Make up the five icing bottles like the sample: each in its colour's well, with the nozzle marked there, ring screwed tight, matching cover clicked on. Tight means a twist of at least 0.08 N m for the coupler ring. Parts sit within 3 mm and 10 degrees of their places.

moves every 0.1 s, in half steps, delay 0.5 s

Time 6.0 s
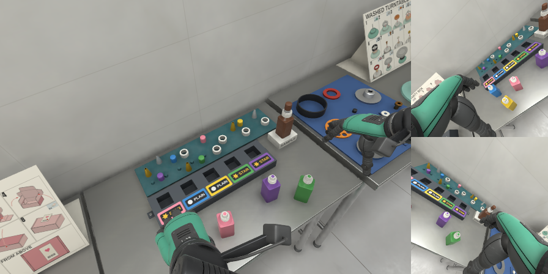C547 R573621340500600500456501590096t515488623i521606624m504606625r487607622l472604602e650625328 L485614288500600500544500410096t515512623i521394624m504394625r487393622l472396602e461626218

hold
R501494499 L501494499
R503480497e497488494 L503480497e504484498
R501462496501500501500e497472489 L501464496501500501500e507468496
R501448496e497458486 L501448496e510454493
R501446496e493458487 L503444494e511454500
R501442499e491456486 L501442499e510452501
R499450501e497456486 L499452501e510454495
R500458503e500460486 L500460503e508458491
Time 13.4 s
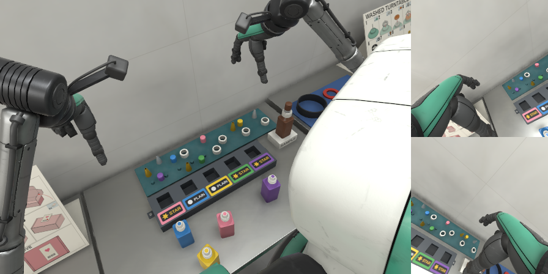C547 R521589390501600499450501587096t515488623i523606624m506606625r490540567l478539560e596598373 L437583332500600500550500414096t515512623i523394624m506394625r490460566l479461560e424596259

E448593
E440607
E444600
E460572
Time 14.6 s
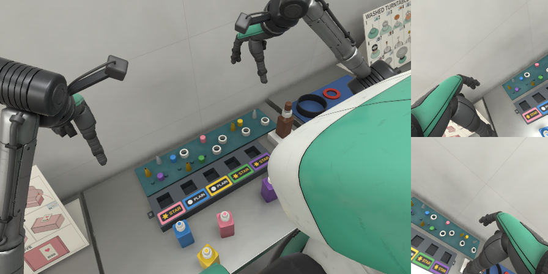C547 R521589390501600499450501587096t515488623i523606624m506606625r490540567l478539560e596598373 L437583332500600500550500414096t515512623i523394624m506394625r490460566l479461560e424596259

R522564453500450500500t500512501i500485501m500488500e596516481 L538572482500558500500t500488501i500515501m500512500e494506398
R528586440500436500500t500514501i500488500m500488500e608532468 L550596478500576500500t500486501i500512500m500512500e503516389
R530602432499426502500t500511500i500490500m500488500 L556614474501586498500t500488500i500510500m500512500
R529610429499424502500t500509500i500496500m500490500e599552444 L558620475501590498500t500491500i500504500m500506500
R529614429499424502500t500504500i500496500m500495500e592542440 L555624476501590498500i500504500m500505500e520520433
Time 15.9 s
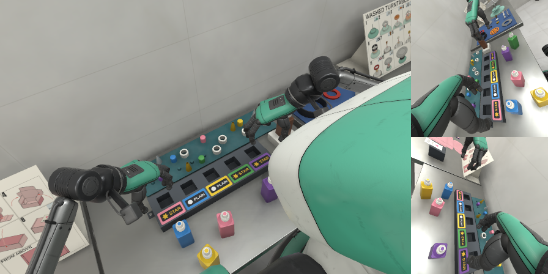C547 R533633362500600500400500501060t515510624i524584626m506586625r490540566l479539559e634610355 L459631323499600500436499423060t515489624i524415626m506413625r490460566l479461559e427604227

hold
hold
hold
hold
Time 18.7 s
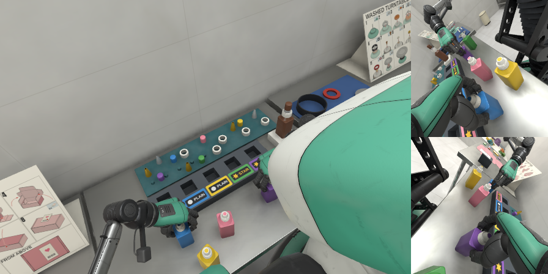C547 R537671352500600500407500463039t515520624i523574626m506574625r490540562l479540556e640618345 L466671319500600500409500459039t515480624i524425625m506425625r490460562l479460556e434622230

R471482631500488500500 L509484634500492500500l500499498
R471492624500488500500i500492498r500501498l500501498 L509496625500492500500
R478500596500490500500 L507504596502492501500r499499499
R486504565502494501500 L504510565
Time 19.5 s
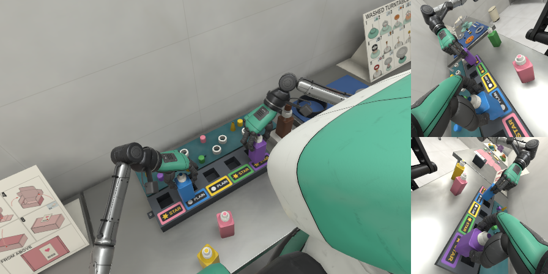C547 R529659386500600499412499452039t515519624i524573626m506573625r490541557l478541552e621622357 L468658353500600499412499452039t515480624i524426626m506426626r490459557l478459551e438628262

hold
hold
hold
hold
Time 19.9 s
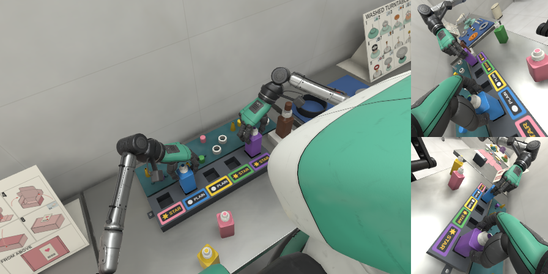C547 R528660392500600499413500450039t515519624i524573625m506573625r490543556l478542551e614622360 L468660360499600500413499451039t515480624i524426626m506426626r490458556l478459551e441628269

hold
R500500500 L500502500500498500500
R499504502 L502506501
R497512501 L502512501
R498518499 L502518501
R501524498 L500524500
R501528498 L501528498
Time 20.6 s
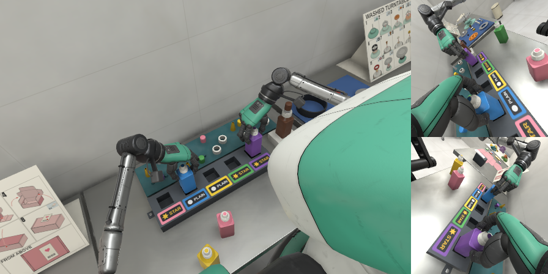C547 R528660392500600500413500450039t515519624i524573625m506573625r490543556l478542551e614622360 L468660359499600500413500450039t515480624i524426626m506426626r490457556l478458550e441628269

R501532498 L501530498
R500532500t501513497i499494499m499494498 L501530498t501487498i499506499m500507498
R500524500t500505500i500498500m500498500 L500522500t500496500i500502500m500502500
R501514498t500499500i500501500m500501500 L500514500t500501500i500499500m500499500
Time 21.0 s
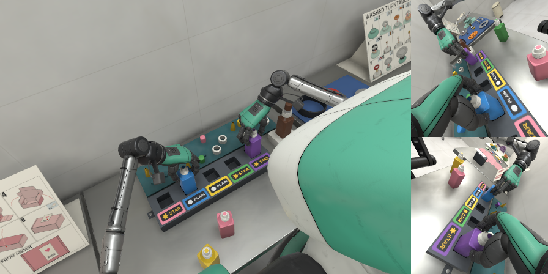C547 R528663393500600500413500450039t515519624i524573625m506573625r490543556l478542551e613623360 L468663360499600500413499450039t515480624i524426626m506426626r490457556l478458550e442629269

R501506498t500499500i500501500 Lt500501500
Rt500499500i500502500m500502500 Lt500501500i500498500m500498500
Rt500498500i500502500m500502500 Lt500502500i500497500m500497500
R500496500t500499500 L500498500t500501500i500498500m500498500
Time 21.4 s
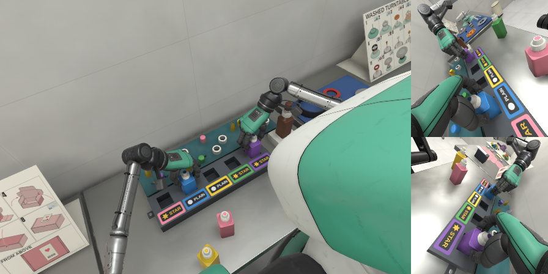C547 R528669393500600500413500450039t515519624i524574625m506574625r490543556l478542551e613625359 L468670360499600500413499450039t515480624i524426626m506426626r490457556l478458550e443631268

R500478500 L500478500i500499500
R499460502500502500500r500499502l500499501 L499458502500498500500i500501500m500501500r500501502l500501501
R498454508500510500500t500501500r500498506l501498505 L491454508500486500500r500502506l501502505
R494462519500522500500r500498504l500499504 L479466520502472501500r500502504l500502504
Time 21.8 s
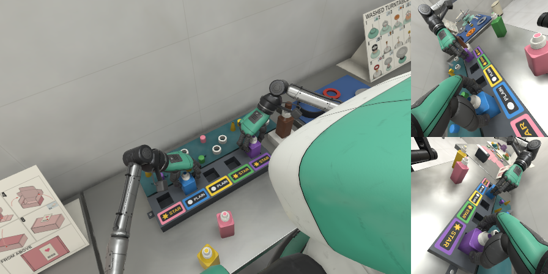C547 R528671392500600500413500450043t515517625i524575626m506575626r490543556l478542551e613626358 L468671360499600500413500450044t515483625i524424626m506424626r490457556l478458550e443631268

R485480542500544500500r500499507l500499503 L462486538503448502500t500499500r500503504l501501506
R475498560500566500500r500499505l501498503 L448502555506426501500r500502504
R470514573500582500500r500499505 L437516565509410500500l501500504
R469522582502590501500r500500502l501499502e488504500 L434522571511404501500l500500502
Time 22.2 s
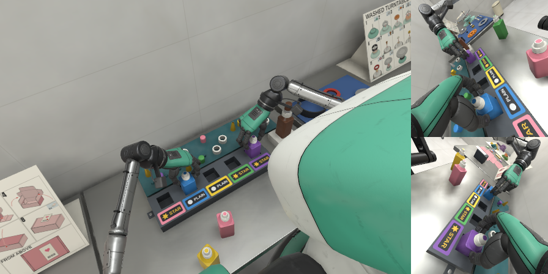C547 R527666393500600500413500451045t515516625i524577626m506577626r490543557l478541551e613625359 L468665360499600500414500449046t515483625i524423626m506423626r490458557l478459551e442630268

R467530585502592501500r500500501l500500501e478508501 L433528572512404500500r500499502
R467532585502592501500l500501501 L433530572513404498500
R468536581502590501500 L434536571513406498500
R471534575503584502500l500501501 L439536566513412498500
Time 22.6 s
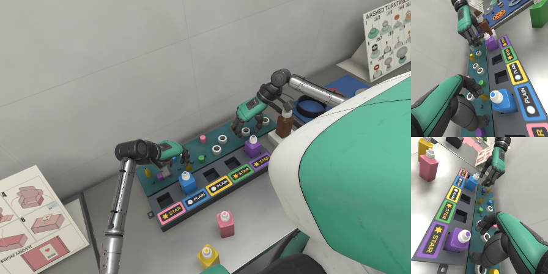C547 R524663402501600499401500484045t515517625i524577626m506577626r490540564l479538557e613624359 L460663369498600503442501419044t515483625i524423626m506423626r490461563l479460558e442630268

R476534558504566500500 L452534551510428499500
R483528541503546499500l500500501 L466528536509450500500
R491516520503524499500 L483516518506474501500
L494506506502490501500
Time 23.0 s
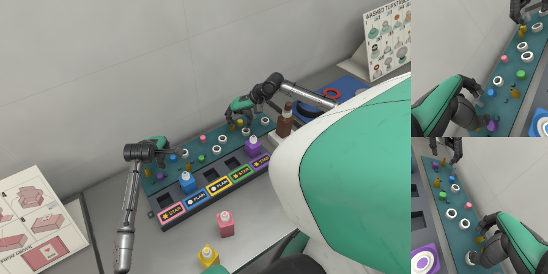C547 R518669419500600498412501547045t515517625i524577626m506577626r490540566l479538558e608625360 L446669383496600508505508400044t515483625i524423626m506423626r490460565l478461559e446633271

hold
hold
hold
Lm499497500
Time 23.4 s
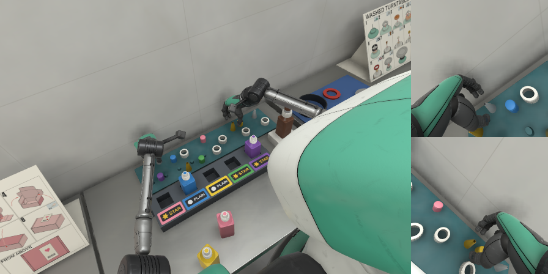C547 R513675430500600499438501579045t515517625i524577626m506577626r490540566l478539559e597628360 L437675393493599512547514413044t515483625i524423626m506425626r490460566l478461559e455636280

R499500502 Lm499497499
R499502502
Lm500496500
Lm500495500
hold
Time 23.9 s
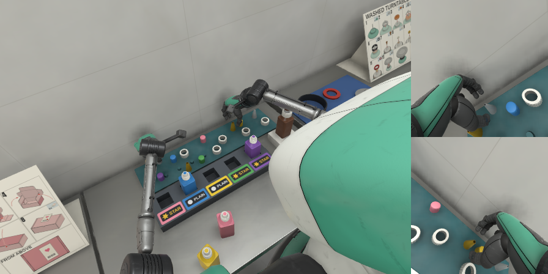C547 R513675430500600500439500579045t515517625i524577626m506577626r490540566l478539559e596628360 L437675393492599512549514414043t515483625i524423626m506425626r490460566l478461559e456636281

hold
R500510500t500506500i500495500m500494500 L498510503t500494500i500506500m500503501
R500522500 L500522504m500504501
R500538500i500495500m500494500 L501540503498500499500i500506500m500504501
R500544500t500503499m500498499 L501546503t500496499i499503499m500503499
R502538501t501508498i499495499m500496498r500500498l501501499 L501540498t501490498i499505499m500505498r500500498l501500499
R500526500t500504500i500495500m500495500r501500500l501500500 L501526498t500496500i500505500m500505500r500500501l501500501
R501514498t500508501i500490500m500490501r500500501 L501514498t500493501i500510501m500509501r500500501
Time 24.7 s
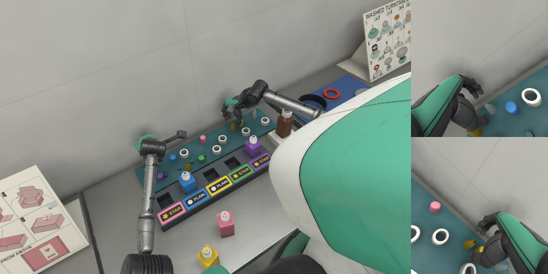C547 R513676430500600500439500579043t515518625i524576626m506576626r490540566l478539559e595628360 L437675393492599513549515414041t515482625i524425626m506426625r490460566l478461559e457636281

Rt499508501i500489500m500490501r500500501l500500501 Lt499495501i500507501
Rt500503499i500498499m500498499 Lt500494499i499503499m500503499r500500499l500500499
Rt501509497i499496499m500496498r500500498l500500498 Lt501484495i499507497m500506497r500500497l500500497
Rt502516494i499493497m500494496r500500497 Lt502481493i499509496m500508496
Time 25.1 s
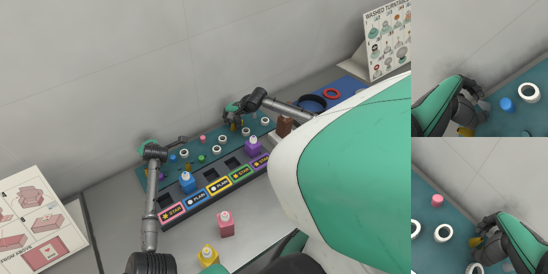C547 R513684431500600500439500579030t515525624i524570625m506569625r490540566l479539559e594630359 L437684394492599512549514414028t515474624i523432625m506431625r490460565l479461559e458637282

R499496502t502516495r500500497l501500497 L500496500t501484495m500509497r500500497l501500497
R500480500i499491497m499493497r500500497l501501497 L500478500i499508498r500500497
R500460496500498500500r500500497 L502456497500504500500r500500497l501500498
R506442481500486500500r500500497l500500498 L517432482497522501500m499509496r500500497l500500498
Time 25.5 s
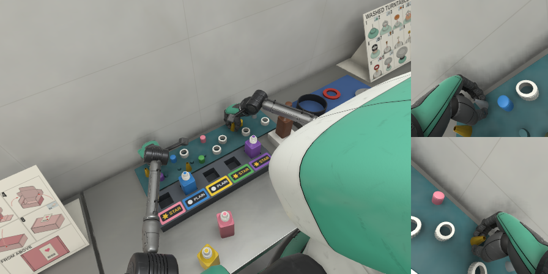C547 R513686430500600500439500579015t515531625i524561626m506561626r490540566l479539560e594631358 L437685394492599512549514414014t515469625i523440626m506439625r490460566l479461560e459637282

R516432463500472500500r500500497l500500498 L535422458494542503500r500500497l500500498e450488458
R527426437500452500500 L556420438491566504500
R533422418498436499500m500495498r500501497l500501498 L570426422486584504500r500499498l500499498
R537424406498426499500 L576432415486594501500
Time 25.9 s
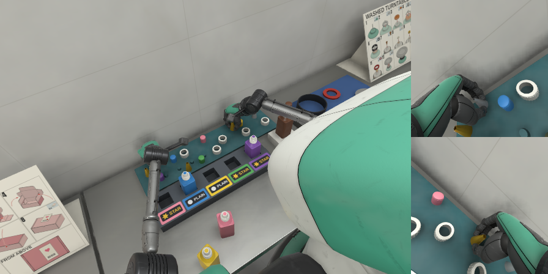C547 R513685430500600500439500579012t515534623i524562625m507560624r490540563l479539556e594631358 L437684394492599512549514414010t515465624i524441625m507439625r490460562l479460556e459637282

R539430403498424499500 L577438413487596499500
R539438403498424499500i498491497r499501499l500501498 L576446415488592498500r499499499l500499499
R536448408497428501500 L572456422489586496500
R529470425497442501500e534478497 L556470438491570495500
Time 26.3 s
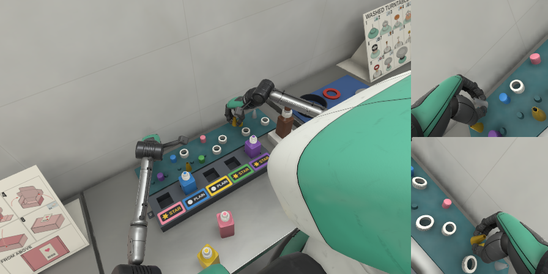C547 R516672423500600500426500567012t515534624i524561625m506560624r490540559l479540554e604628359 L443670387493599510525511404010t515465624i524442625m506439625r491460559l479460554e450635274

R521490447496458500500r500501499 L539484456493550496500r500499499l500499499
R510500474497478498500 L520494477495528497500
hold
hold
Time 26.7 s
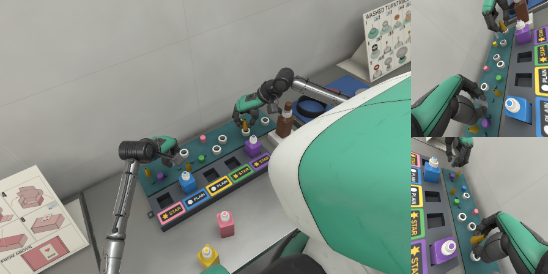C547 R524657404500600501402500522012t515534624i524561625m506560624r490541557l479541552e618622358 L459657369496600504462502408010t515465624i524442625m506439625r490459558l479459552e441630265

hold
L501498498
hold
R501498498
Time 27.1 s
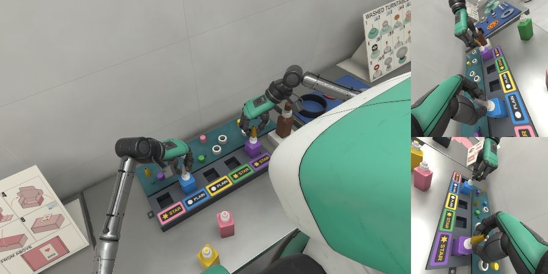C547 R528654393500600500400500491012t515534624i524562625m506560624r490542556l478542551e623619357 L468653359499600500431499428010t515465624i524442625m506439625r490458556l478458551e439628265

hold
hold
hold
R504504500501498505500 L500500500508500486500
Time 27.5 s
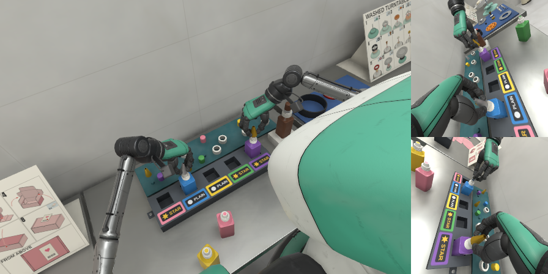C547 R528654393500600500400500491012t515534624i524562625m506560624r490542556l478542551e623619358 L468653359499600500430499429010t515465624i524442625m506439625r490458556l478458551e439628265

R505510499503498511500 L499502502514500476500
R505518499501500510500 L497506501511500481500
R501520498t501510497i498493498m500497499 L498510499
R499520502t500504499i499498499m500499499 L500518500
R499516502t500499500i500501500m500501500 L500524500t501489497i499505499m500507497r500499500
R500508500t500499500m500501500 L500522500t500496499i500502499m500503499
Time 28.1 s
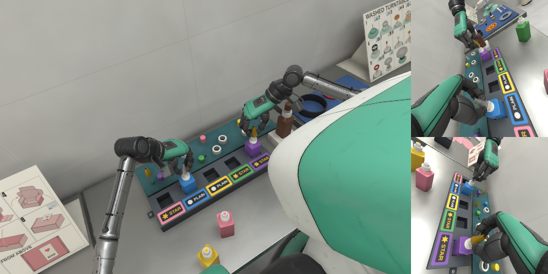C547 R528654393499600500400499490012t515534624i524562625m506560624r490542556l478542551e624619357 L468653360502600501430503429010t515465624i524442625m506439625r490458556l478458551e439628264

Rt500498500i500502500m500502500 L500516500t500501500i500499500m500499500r500501500
Rt500498500i500502500m500503500 L500508500t500501500i500498500m500498500r500501500
R500496500 Lt500501500i500498500m500497500
R500480500t500492500i500507500m500508500r500498502l500498502 L500504500t500502500i500498500m500497500
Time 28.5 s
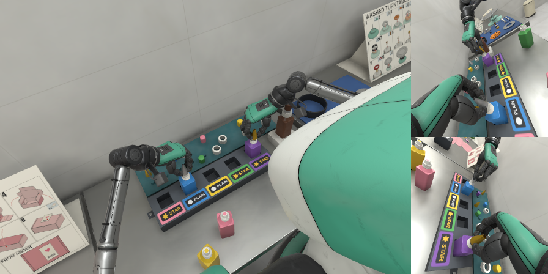C547 R529658392495600500401495490013t515533624i524562625m506560624r490542556l478542551e626621355 L468656360511599506431512429010t515465624i524442625m506439625r490458556l478458551e440631261

R499460502t500487500i500512500m500513500r500498506l500498505 L500498500
R500454509m500512501l500499504 L500478500t500508500i500491500m500493500r500501502l500501501
R498464520501500498500t500492500l501500502 L500456500t500514500i499486500m500488500r500501506l501502505
R496496544499500497500r500500502l501500504 L500440504500496500500t500513500i499486500m500488500r500501505l500502503
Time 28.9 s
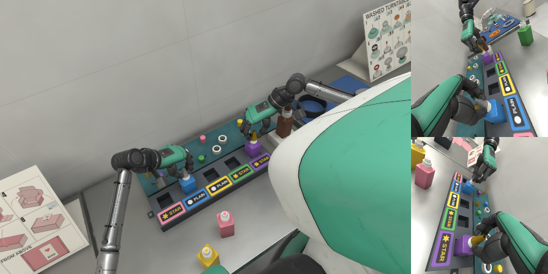C547 R529659392495600500401495490018t515531624i524564625m506563624r490542556l478542551e626621355 L468659360511599506431512429013t515468624i524440625m506438625r490458556l478458551e441631261

R494528568499498497500r500500502 L499438513500488500500m500493500l501502505
R493558588498498496500r500500502l500499504 L494462538495470501500r500500502l500501504
R494574596500498496500r500500502l500500502 L490494566492448502500r500500502
R491584592500498496500r500500502l500500501 L487528592489428503500r500500502
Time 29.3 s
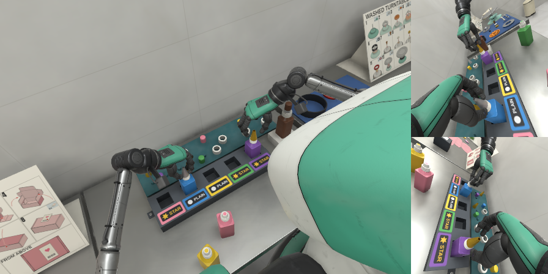C547 R529653393495600501401495490040t515520624i524575625m506575625r490540561l478540555e626619356 L468658360511599506431512429020t515471624i524437625m506434625r490459557l478458551e441631261

R493582581502498497500 L486550605489416503500r500500502l500500502
R495568557502498497500r500500501 L486566609490412506500r500500502
R498552536 L488576606493414508500r500500502
R500528516 L489584595495422509500l501500500
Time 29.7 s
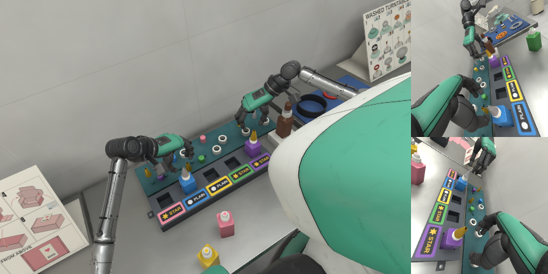C547 R528656405497600500401497489045t515516624i524577625m506577625r490540564l479539559e617621360 L468647363510599506438511422045t515483624i523423625m506423625r490460562l479461557e439628264

R501510505 L490584582498432508500
L493574556500454507500
R500500500 L498558531500474507500
L499534511500488504500
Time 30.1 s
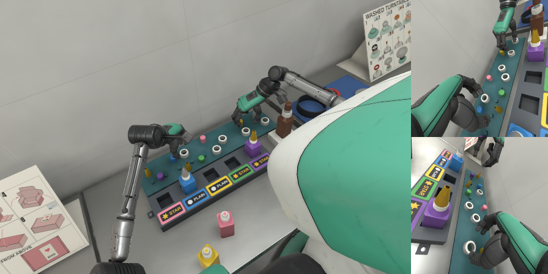C547 R526672421500600499401499487046t515516624i524577625m506577625r490540566l479539560e602622363 L464656383506600501487502401046t515484624i523423625m506423625r490460565l478461559e446629277

hold
L500502500
hold
hold
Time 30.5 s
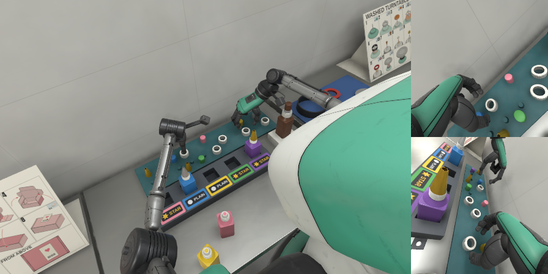C547 R526676424500600500401500487046t515516624i524577625m506577625r490540566l479539560e599622364 L462672399501600500533500406046t515484624i523423625m506423625r490460566l479461560e460630292

R500510500 L501510498
R498522499 L499522497
R498536499 L499536497
R500540500 L498540499
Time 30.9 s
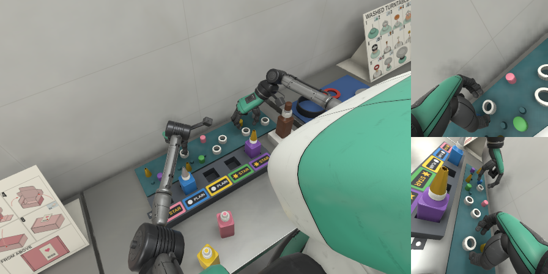C547 R526676424500600500401500488046t515516624i524577625m506577625r490540566l479539560e599622364 L461676401499600500538500407046t515484624i523423625m506423625r490460566l479461560e462630293

R500528500 L500528500e490490501
L502510501e469470505
R500500500 Le461460508
L501500498e466458508
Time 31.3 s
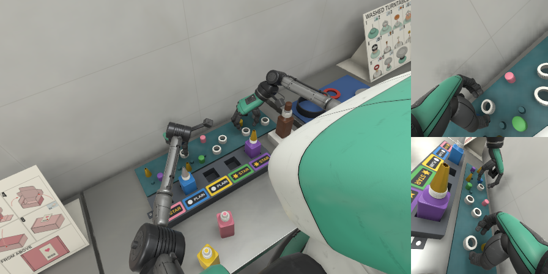C547 R526678424500600500401500488046t515516624i524577625m506577625r490540566l479539560e598623363 L461678401499600500538500407046t515484624i523423625m506423625r490460566l479461560e463630293

L503500499e469456510
Le472452512
Le476452514
L500498500e482450515
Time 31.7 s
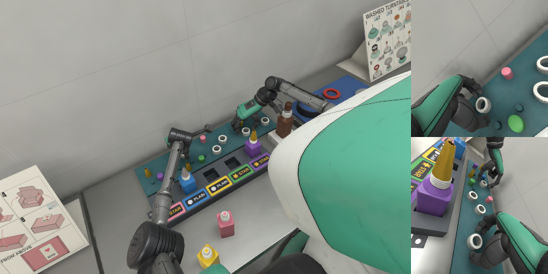C547 R526684424500600500401500488046t515516624i524577625m506577625r490540566l479539560e596624363 L461684401499600500538500407046t515484624i523423625m506423625r490460566l479461560e461629294

L503500499e487450515
Le490450517
L501500498e495450518
Le501450519
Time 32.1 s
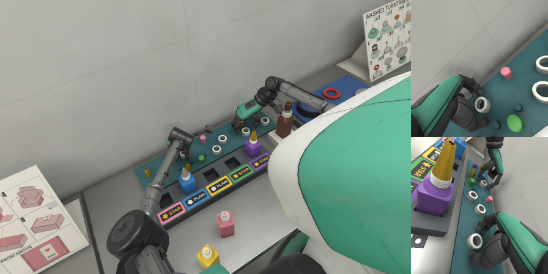C547 R526684424500600500401500488046t515516624i524577625m506577625r490540566l479539560e596624363 L461684401499600500538501407046t515484624i523423625m506423625r490460566l479461560e454620296

L501498498e504448521
Le509450521
Rt500501500i500499500m500499500 L501502498t500499500i500501500m500501500e513452521
R500506500t500506500i500493500m500493500 L500506500t500493500i500506500m500507500e515470518
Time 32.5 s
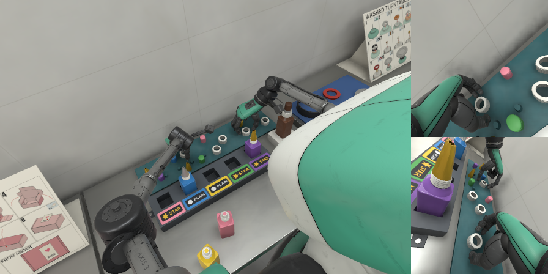C547 R526684424500600500401500488046t515516624i524577625m506577625r490540566l479539560e596624363 L461684401499600500538501408046t515484624i523423625m506423625r490460566l479461560e451610299

R501514498t500511500i500490500m500490500 L498514499t500492500i500508500m500508500e510494510
R501514498t500504500i499498500m500498500 L501512498t500494500i500502500m500502500
Rt500499500i500499500m500499500 Lt500499500i500502500m500502500
R499500502t500498500i500499500m500499500 Lt500496500i500505500m500504500
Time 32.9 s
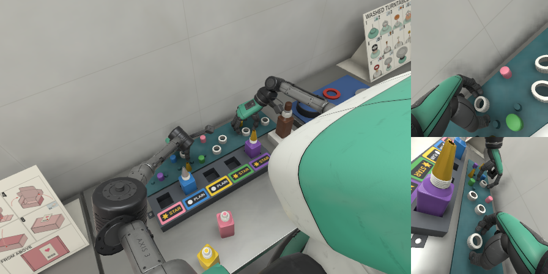C547 R526684424500600500401500488046t515516624i524577625m506577625r490540566l479539560e596624363 L461684401499600501538501408046t515484624i523423625m506423625r490460566l479461560e452599303

Rt501506499i500495499m500495499r500500499l500500499 Lt500496500i500505500
R499482502t501514498i499493499m500492498r500500497l501500497 L500490500t500495500i500504500
R500456500500498500500t501517496i499492498m500492497 L499466497t501494499m500502499
R500420488500482500500r500500497 L501432482500484500500t501489498i499505499m500505498r500500498l500500498
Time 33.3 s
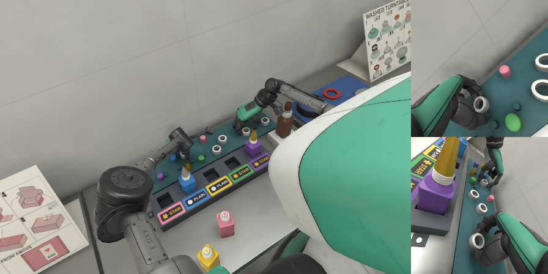C547 R526686424500600500401500488031t515524624i524570625m506569625r490540566l479539560e596625362 L461685401499600501538501408034t515479624i523429625m506429625r490460566l479461560e454596305

R502394471500458500500t501515496i499491498m500491497r500500497l501500498 L508406454500462500500t502483496i499508498m500508497r500500497e466428478
R502384455500432500500l500500498 L513394429499440502500l501500497e472416477
R504394445500412500500r500500497l500500498 L514394411499424502500t501483496i499509498m500509497r500500497e480424479
R503412437498400499500r500500497l500500498 L518402400497414501500t501485496r500500497l501500497e489432482
